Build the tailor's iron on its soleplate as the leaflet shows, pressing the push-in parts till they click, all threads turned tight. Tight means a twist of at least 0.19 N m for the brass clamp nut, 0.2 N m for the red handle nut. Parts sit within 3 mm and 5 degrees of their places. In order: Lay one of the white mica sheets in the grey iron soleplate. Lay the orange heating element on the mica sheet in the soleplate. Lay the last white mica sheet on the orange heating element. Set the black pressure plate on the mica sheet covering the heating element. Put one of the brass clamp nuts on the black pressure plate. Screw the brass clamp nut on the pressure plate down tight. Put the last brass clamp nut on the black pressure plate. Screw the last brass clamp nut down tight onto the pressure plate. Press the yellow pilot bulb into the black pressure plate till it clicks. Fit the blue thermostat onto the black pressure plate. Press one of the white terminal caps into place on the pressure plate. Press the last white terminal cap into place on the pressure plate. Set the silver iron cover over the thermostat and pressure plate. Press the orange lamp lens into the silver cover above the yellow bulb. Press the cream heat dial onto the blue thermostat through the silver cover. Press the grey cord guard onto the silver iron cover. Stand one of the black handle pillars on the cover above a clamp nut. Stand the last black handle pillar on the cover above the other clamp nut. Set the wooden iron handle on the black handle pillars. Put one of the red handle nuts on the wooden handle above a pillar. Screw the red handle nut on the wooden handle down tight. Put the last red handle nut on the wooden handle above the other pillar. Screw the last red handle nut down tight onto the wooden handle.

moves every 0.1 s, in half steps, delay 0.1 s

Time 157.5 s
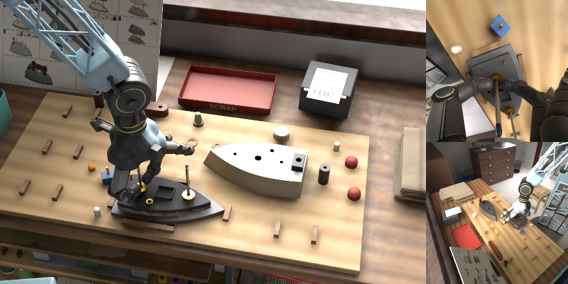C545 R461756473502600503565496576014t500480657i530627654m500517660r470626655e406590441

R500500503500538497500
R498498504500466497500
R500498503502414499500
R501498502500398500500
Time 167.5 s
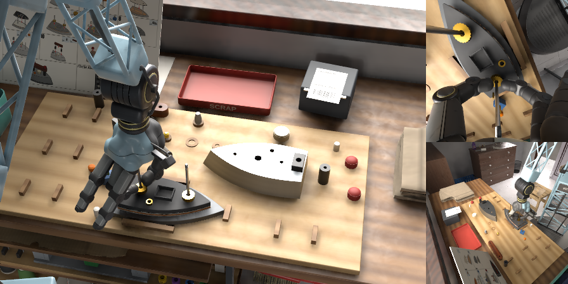C545 R460757473498600499428497430013t500481657i530627654m500517660r470626655e445584427

R496518501500592503500t500496504e475510524
R497518500498618501500
R496516498498624501500
R498516497498624501500
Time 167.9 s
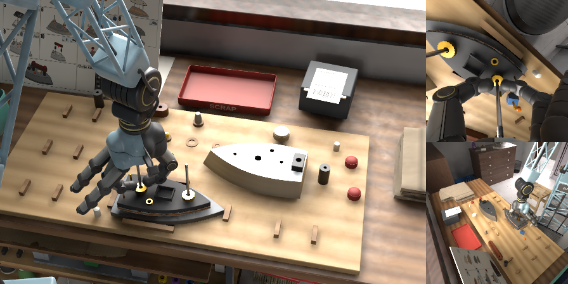C545 R460757474497600501404497473011t500482656i530627654m500517659r470626655e440584429

R499516496500624503500
R498516497500624503500e456512528
R498516497500624503500
R499508498498622501500
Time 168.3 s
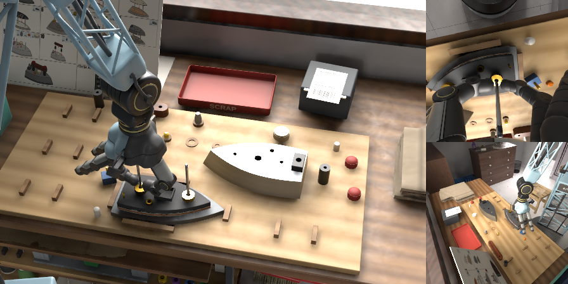C545 R461757474497600503416496554011t500482656i530627654m500516659r470626655e431584432

R496500498498616501500
R497500500500578500500
R499502498502536499500
R502504499
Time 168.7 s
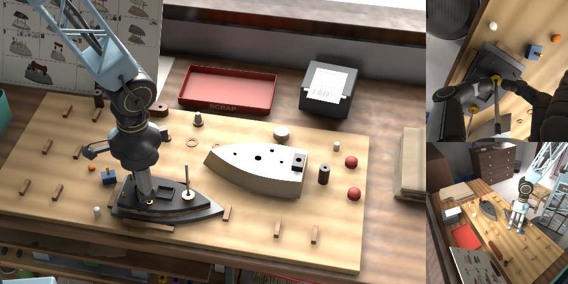C545 R460756474499600504472496596014t500481658i530627654m500518661r470626655e421585435

hold
hold
R500502500t500496499i500497502m500502499r500498502
R500500500t500492499m500506499
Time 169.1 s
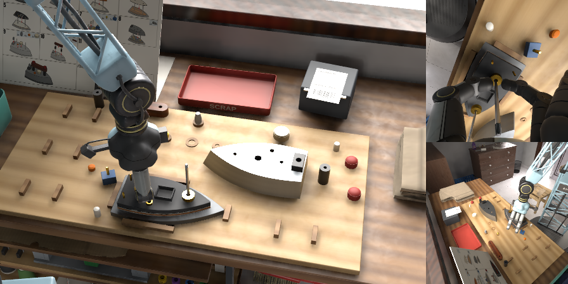C545 R460756474500600504475496597014t500481659i530627654m500518661r470626655e420585435

Rt500487499i500499501m500509500
Rt500490499i500502498m500507500
Rt500495500
Rt500500501i500503497
